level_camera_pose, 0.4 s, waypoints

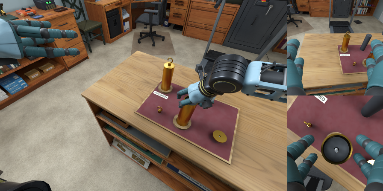R 183 387 321, -3 91 41, 100 -1 9, 67, tips 19 -41 131, 19 42 131, -19 41 131, -19 -41 131. L -210 141 321, 62 29 73, 77 -7 -63, 112, tips 19 66 131, 19 -66 131, -19 -66 131, -19 66 131. Camera 563, 0 74 67, 100 0 0
R546597330497591541600499509067t500500500i500500500m500500500r500500500 L447535330562529573577493437112t500500500i500500500m500500500r500500500

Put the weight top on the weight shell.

R549586329484591539593500538067i500499500 L448535330562529573577493437112
